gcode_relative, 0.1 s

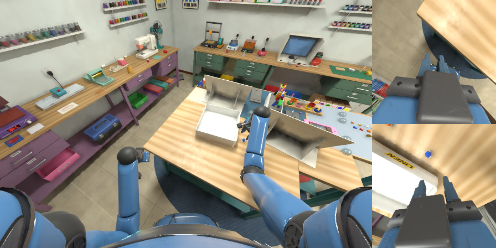R 596 -396 968, 12 -4 -99, -94 -34 -10, 46. L 434 234 966, 41 0 -91, 0 -100 0, 21. Base. Head 0 49. Camera 109 0 1630, 66 0 -75, 0 -100 0

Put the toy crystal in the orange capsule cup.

T1 G91 G1 X8.6 Y-8.9 Z-6.1 A0.8 B1.0 C-3.8 S45.6
